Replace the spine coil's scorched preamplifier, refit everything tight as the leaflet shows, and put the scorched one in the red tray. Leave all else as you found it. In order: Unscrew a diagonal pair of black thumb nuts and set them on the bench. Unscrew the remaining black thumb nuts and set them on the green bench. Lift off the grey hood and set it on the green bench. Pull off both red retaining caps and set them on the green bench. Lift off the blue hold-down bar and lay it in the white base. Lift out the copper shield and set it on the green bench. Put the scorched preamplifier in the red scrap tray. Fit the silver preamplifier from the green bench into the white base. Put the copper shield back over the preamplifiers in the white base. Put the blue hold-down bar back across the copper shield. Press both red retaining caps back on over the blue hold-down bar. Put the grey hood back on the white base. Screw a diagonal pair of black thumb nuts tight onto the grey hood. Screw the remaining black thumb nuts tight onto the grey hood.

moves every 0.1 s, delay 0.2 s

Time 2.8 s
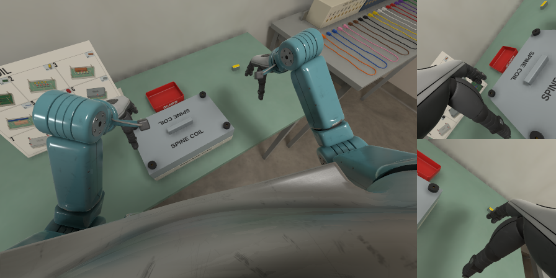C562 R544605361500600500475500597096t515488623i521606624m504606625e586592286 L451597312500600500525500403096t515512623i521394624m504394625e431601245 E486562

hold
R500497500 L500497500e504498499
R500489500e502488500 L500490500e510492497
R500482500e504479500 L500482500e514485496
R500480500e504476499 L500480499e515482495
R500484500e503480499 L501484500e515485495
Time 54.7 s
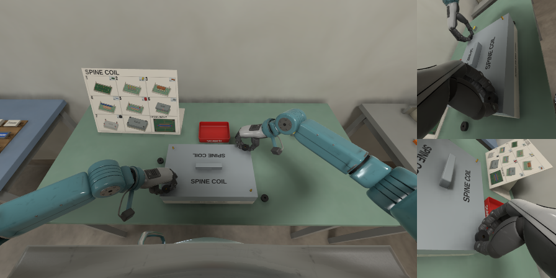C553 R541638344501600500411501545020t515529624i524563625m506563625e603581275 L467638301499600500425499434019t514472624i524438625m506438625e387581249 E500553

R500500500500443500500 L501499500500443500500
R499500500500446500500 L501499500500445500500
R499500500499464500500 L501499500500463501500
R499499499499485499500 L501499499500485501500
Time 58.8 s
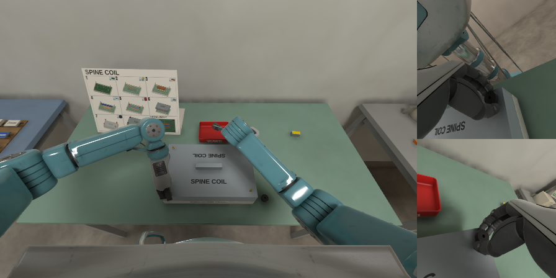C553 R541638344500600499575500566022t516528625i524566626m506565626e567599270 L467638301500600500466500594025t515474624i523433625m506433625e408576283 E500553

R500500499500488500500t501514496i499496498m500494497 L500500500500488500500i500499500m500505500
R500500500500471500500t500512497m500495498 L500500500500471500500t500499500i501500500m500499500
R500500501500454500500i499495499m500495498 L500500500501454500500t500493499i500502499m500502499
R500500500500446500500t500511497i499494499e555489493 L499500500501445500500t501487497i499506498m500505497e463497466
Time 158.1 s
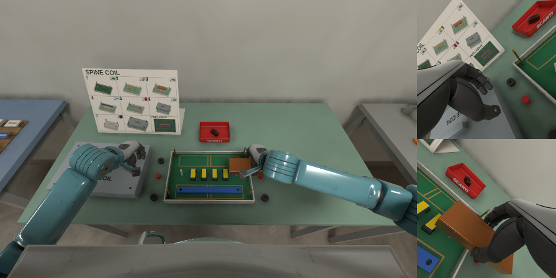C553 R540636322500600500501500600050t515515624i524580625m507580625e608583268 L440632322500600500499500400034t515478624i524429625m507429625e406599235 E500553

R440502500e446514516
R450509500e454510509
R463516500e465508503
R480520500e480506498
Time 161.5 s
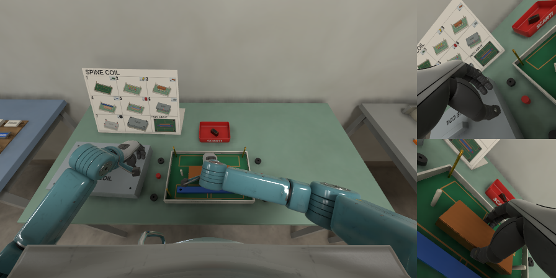C553 R504651322503600498500502600050t515515624i524580625m507580625e572595275 L440632322500600500499500400034t515478624i524429625m507429625e406599235 E500553

R500504500
R500505500
R500504500
R500503500
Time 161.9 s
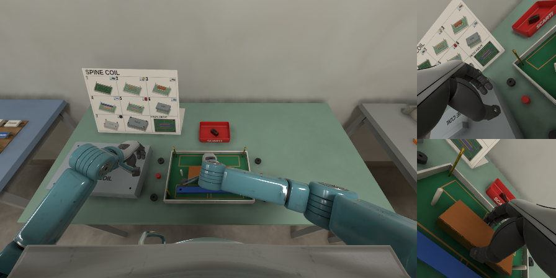C553 R504652322504600498500502600050t516515624i524580626m507580625e572595275 L440632322500600500499500400034t515478624i524429625m507429625e406599235 E500553

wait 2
Rt501518497i499491499m499490499
Rt500506500i500497500m500497500
Rt500499500i500501500m500501500
Rt500499500i500501500
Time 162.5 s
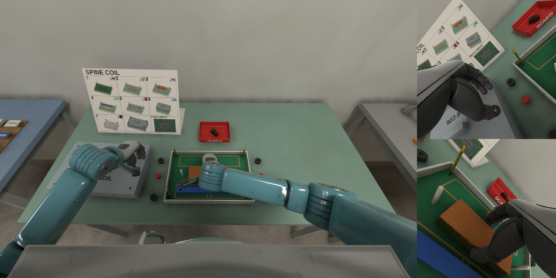C553 R504653322504600498500502600050t516515624i524580625m507580625e572596275 L440632322500600500499500400034t515478624i524429625m507429625e406599235 E500553

Rt500499500i500502500m500502500
Rt500498500i500502500m500502500
Rt500494500i500506500m500506500
Rt500493500i500506500m500507500
R500500500t499495500i500504500m500504500
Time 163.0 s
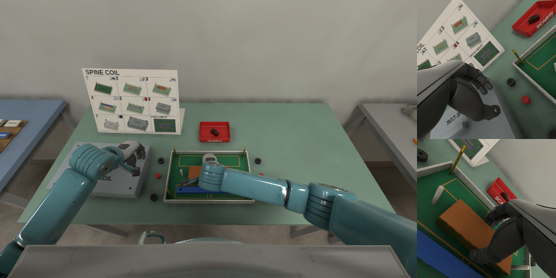C553 R504653322504600498500502600056t516512625i524582626m507582625e572596275 L440632322500600500499500400034t515478624i524429625m507429625e406599235 E500553

hold
R500498500
R500486500e503495505
R500474500e504493508
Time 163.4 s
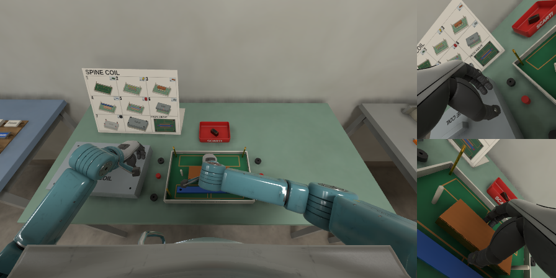C553 R504653322504600498500502600067t516506625i524588626m507588625e572596275 L440632322500600500499500400034t515478624i524429625m507429625e406599235 E500553

R500479500e503495506
hold
hold
hold
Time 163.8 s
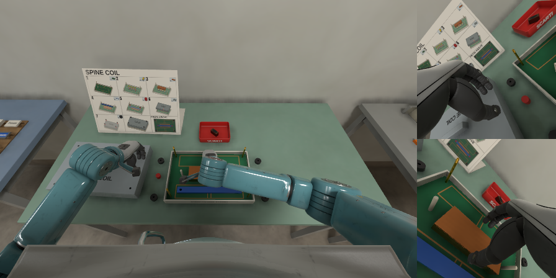C553 R504646322504600498500502600067t515506625i524588626m507588625e573594277 L440632322500600500499500400034t515478624i524429625m507429625e406599235 E500553

R512497493t500506500i500495500m500494500 L514499494
R526493485501500501500t500511500i500490500m500489500 L529499487
R538490478501500502500t500512500i500489500m500488500 L544499480
R544489475501500502500t500511500i500488500m500489500e548495483 L551499477
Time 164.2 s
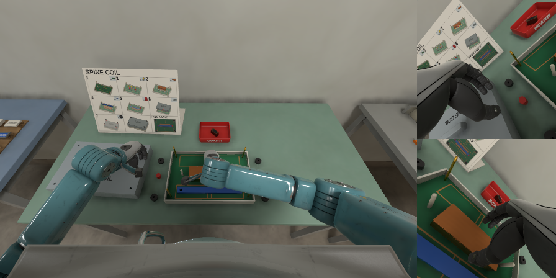C553 R507645320504600498500502600062t515508625i524585626m507585625e575594276 L444632321500600500499500400034t515478624i524429625m507429625e407600235 E500553

R545491475t500503500i500495500m500495500e549491482 L553500476
R541496477500500501500t500502500i500495500m500496500e544489480 L551502478
R531507483500500501500t500499500i500499500m500499500e532492481 L543509481
R519517489t500506499i500496499m500497499 L532517486
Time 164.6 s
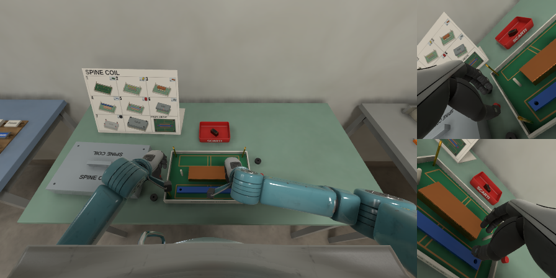C553 R525641310501600500500500600039t515519625i524573626m507573625e594592269 L464632311500600500500500400034t515478624i524429625m507429625e419606233 E500553

R509521495t500502500i500499500m500499500 L517529492
R502520498t500506499i500497499m500497499 L506536497
R500512500t499500500i500501500m500501500 L501533499
L500525500
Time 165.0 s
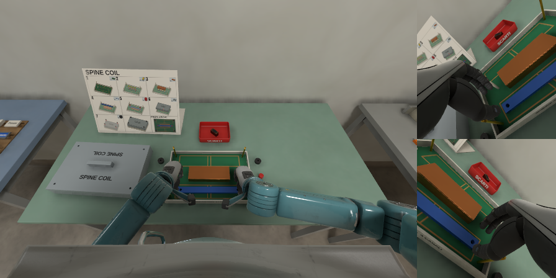C553 R532647306500600500500500600034t516522624i524571625m507571625e603590263 L476641307500600500500500400034t515478624i524429625m507429625e428608229 E500553

R500501500 L500514500
Rt500499500
hold
hold
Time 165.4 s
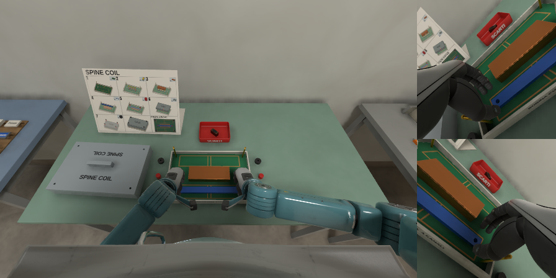C553 R532650306500600500500500600034t515522624i524571625m507571625e602591262 L476650306500600500499500400034t515478624i524429625m507429625e428608226 E500553

R500508501 L500508501
R500515501 L500516501
R500516500 L500517501500499500500
R500512500500500501500 L500513500e499500501
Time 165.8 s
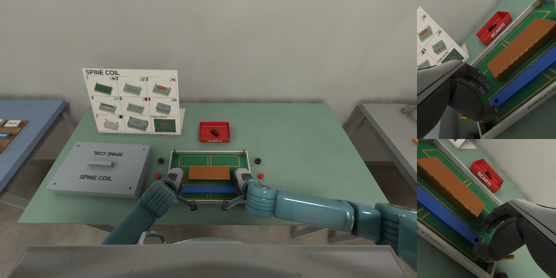C553 R532652306501600500500500600034t515522624i524571625m507572625e602592262 L476652307500600500499500400034t515478624i524429625m507429625e428608226 E500553

R500507500 L500507500
hold
hold
hold
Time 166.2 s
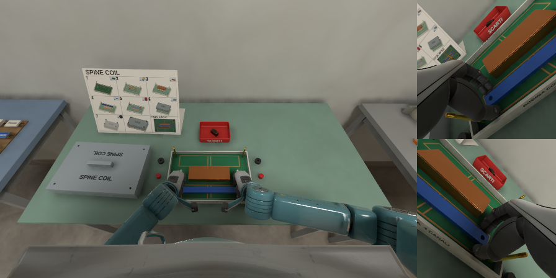C553 R532656306500600500500500600035t515522624i524571625m507572625e601593260 L476656307500600500500500400034t515478624i524429625m507429625e428608226 E500553

Rt500505500i500496500m500496500 Lt500495500i500505500m500505500
hold
Ri500496500m500496500 Li500505500m500505500
Rt500504500i500496500m500496500 Lt500495500i500505500m500505500
Ri500496500m500496500 Lt500495500i500505500m500505500
Rt500503500i500496500m500496500 Lt500494500i500505500m500505500
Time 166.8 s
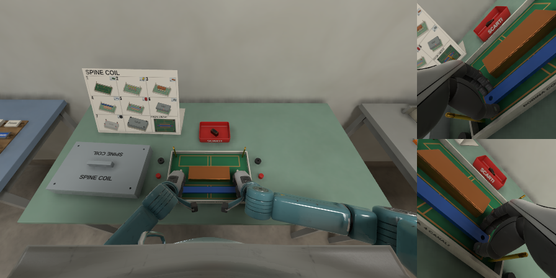C553 R532656306500600500500500600026t515526624i524567625m507568625e601593260 L476656307500600500500500400026t515475625i524434625m507433625e428608227 E500553

Rt500499500i500501500m500498500 L500501500t500498500i500505500m500505500
Rt500503499i500499499 Lt500494498i500501499m500501499
Rt501508498i499497499m500498499 Lt500490497i499503498m499502498
Lt501489497
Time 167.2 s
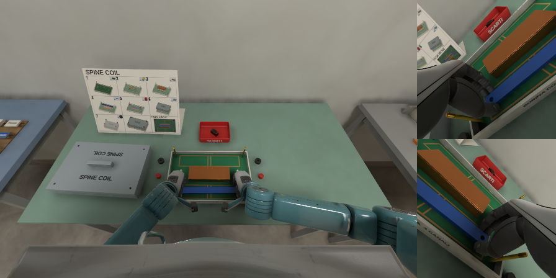C553 R532656306500600500500500600022t515528624i524565625m507565625e601593260 L476656307500600500500500400021t515474625i524438626m507438626e428608227 E500553

R500498500m500497499 L500498500m500503499
R500493500 L500493501i500504499m500504499
R500483500e504495506 L500483501
R500471500 L500472500
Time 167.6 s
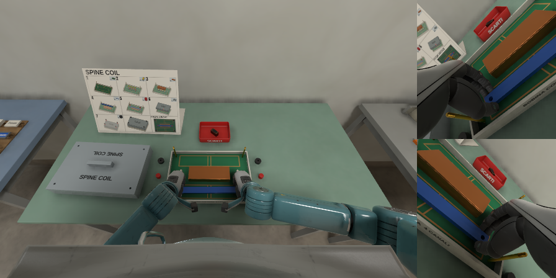C553 R532655306500600500500500600021t515529624i524565625m507565625e601593260 L476655307500600500500500400020t515472624i523437625m506437625e428608226 E500553

R500468503 L500468503
R500473509 L500473509
R500484521 L500483520
R500494533 L500494533
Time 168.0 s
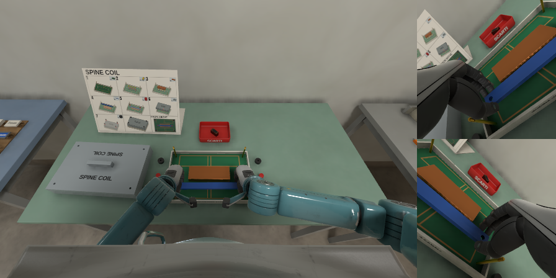C553 R532644307499600500500500600021t515529624i524565625m507565625e603590263 L476644308500600500500500400020t515472624i524437625m506437625e428608228 E500553

R500500536 L500500536
R500501528e494494513 L500501529
R501501516e497495509 L500501516
L500500506
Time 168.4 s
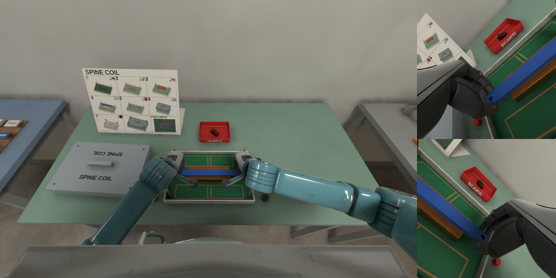C553 R532642319500600500500500600021t515529624i524565625m507565625e601588268 L476642320500600500500500400020t515472624i524437625m506437625e431608238 E500553

R500500501
hold
L500500500
L500501500
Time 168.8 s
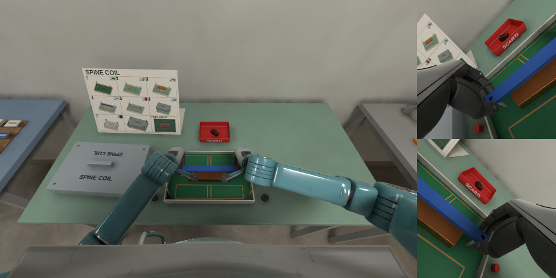C553 R532642322500600500500500600021t515529624i524565625m507565625e601587271 L476642323500600500500500400020t515472624i524437625m506437625e432608241 E500553

R500502499 L500502500
R500504499 L500503500
R500505499 L500504500
R500504499 L500504500
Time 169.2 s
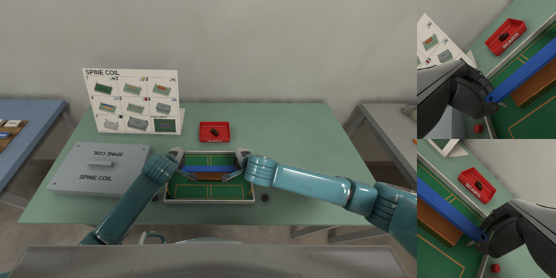C553 R532642322500600500500500600021t515529624i524565625m507565625e601587270 L476643323500600500500500400020t515472624i524437625m506437625e432608241 E500553

R500503499 L500503500
R500503500 L500503500
R500503500 L500503500
R500503500 L500503500
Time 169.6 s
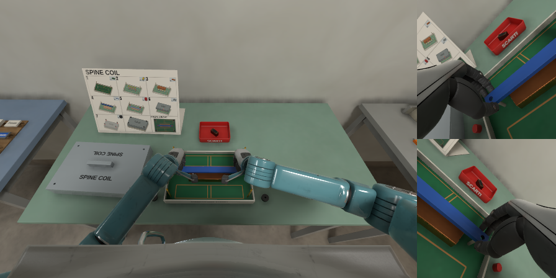C553 R532644322500600500500500600021t515529624i524565625m507565625e600588270 L476644323500600500500500400020t515472624i524437625m506437625e432608241 E500553

L500502500
Rt499506498i500496499
hold
hold
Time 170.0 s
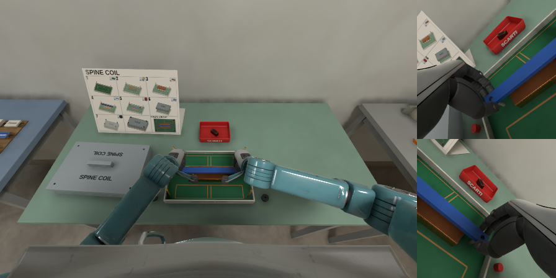C553 R532645322500600500500500600021t515529624i524565625m507565625e600588270 L476645323500600500500500400020t515472624i524437625m506437625e432608241 E500553

R500505500 L500504500
R500509500 L500509500
R500510500 L500510500
R499508500 L500508500
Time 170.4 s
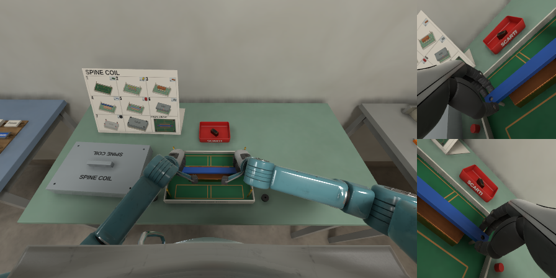C553 R532646322500600500500500600021t515529624i524564625m507565625e600588270 L476646323500600500500500400020t515472624i524437625m507437625e432608241 E500553

L500505500
R500502499
hold
hold
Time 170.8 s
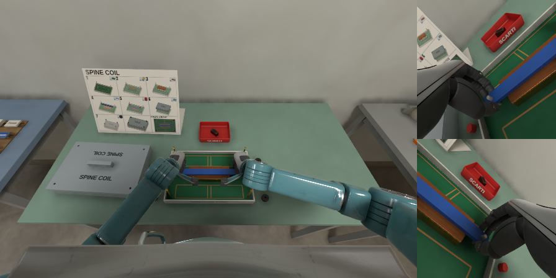C553 R532649322500600500500500600020t515529624i524564625m507564625e599589269 L476649323500600500500500400020t515472624i524437625m506437625e432608240 E500553

Rt500505500i500498500 Lt500494499
Rt500502500i500499500m500499500 Lt500498500i500501500m500501500
Rt500499500i500501500m500501500 Lt500501500i500499500m500499500
Ri500501500m500502500 Lt500501500i500498500m500498500
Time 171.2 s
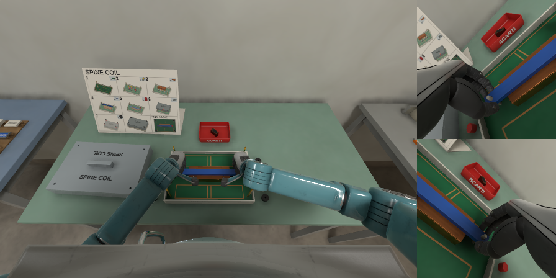C553 R532649322500600500500500600021t515529624i524565625m507564625e599589269 L476649323500600500500500400020t515473625i524437625m506437625e432608240 E500553

Rt500498500i500502500m500502500 Lt500502500i500498500m500498500
Rt500497500i500503500m500503500 Lt500502500i500497500m500497500
Rt500496500i500504500m500503500 Lt500505500i500494500m500493500
Rt500497500m500504500 Lt500503500m500494500
Rt500498500i500503500
Li500498500
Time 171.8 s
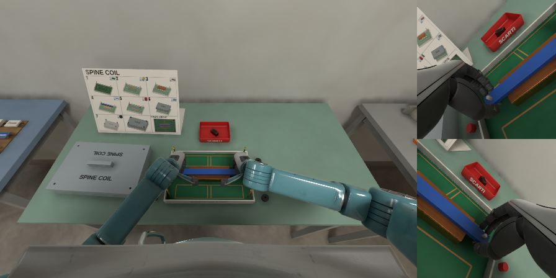C553 R532649322500600500500500600029t515525624i524569625m507569625e599589269 L476649323500600500500500400030t515477625i524432625m507431625e432608240 E500553

R500498501t500499500 L500498500
R501489500 L499489500
R503480500 L497481500
R510482500 L490482500e489498503
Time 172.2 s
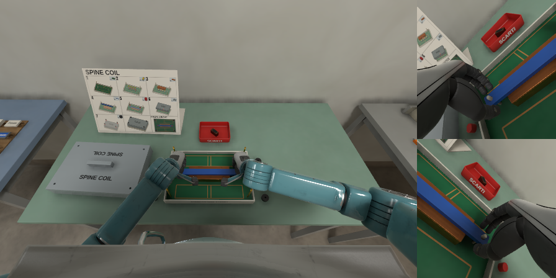C553 R532649322500600500500500600033t514524624i524571625m507571625e599589269 L476649323500600500500500400034t515478625i524429625m507429625e432608240 E500553

R519490501 L481490500
R531503500e524487491 L469503500
R540513500e528486486 L461514499500501500500
R543519499e526487483 L459518499
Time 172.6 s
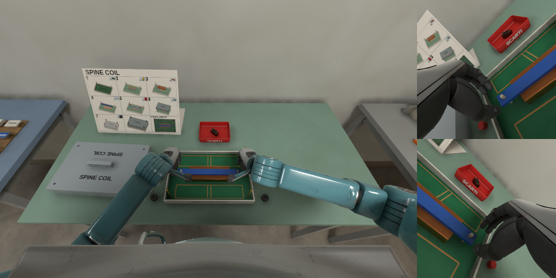C553 R538643322500600500500500600033t514523624i524571625m507571625e604586268 L470643323500600500500500400034t515478625i524429625m507429625e428607241 E500553

R540519499e522488484 L462518499
R530515500 L470515499
R521510500 L480511500
R510505500 L490505500
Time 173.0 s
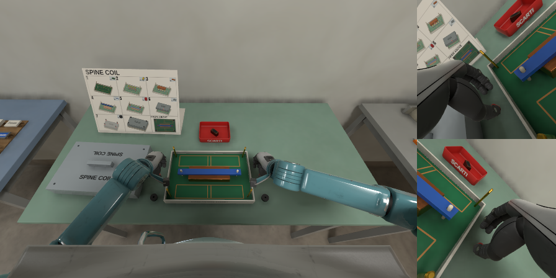C553 R555650322500600500500500600033t514523624i524571625m507571625e615580262 L454650323500600500499500400034t515478625i524429625m507429625e417605236 E500553

R504502500 L497502500
hold
L500500500
hold
R500505500 L500505500
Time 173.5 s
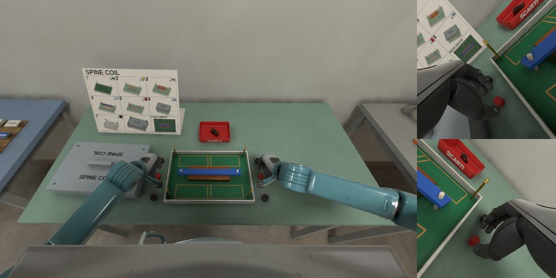C553 R558652322500600500500500600033t514523624i524571625m507571625e617579260 L450652322500600500499500400034t515478625i524429625m507429625e413603234 E500553

R499514500 L501514499
R499519500 L501518499
R500517500500501499500 L501516499
R500511500 L500511500
R500505500500500500500
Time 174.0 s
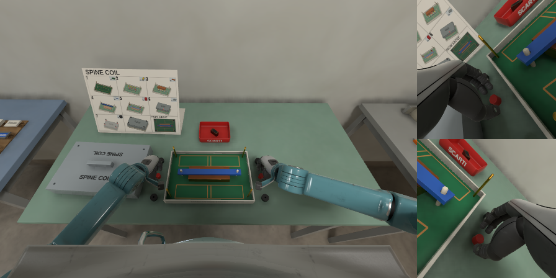C553 R558656322500600500500500600033t514523624i524571625m507571625e616581260 L450656322500600500499500400034t515478625i524429625m507429625e414604234 E500553

hold
hold
hold
Rt501504500i500495500m500495500 Lt500494500i500504500m500505500
